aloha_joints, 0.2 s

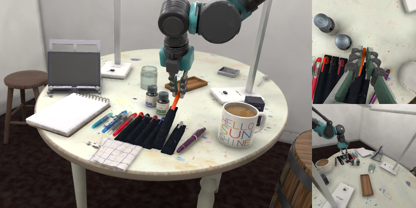R joints -92 25 132 -24 95 101, 296 525 95, 41 -7 -91, -18 -98 0, 9. Camera -484 476 432, 89 13 -44, 17 -98 5
[-1.602, 0.440, 2.303, -0.420, 1.657, 1.769, 0.08]

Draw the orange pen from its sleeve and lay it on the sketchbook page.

[-1.583, 0.434, 2.306, -0.405, 1.644, 1.754, 0.00]
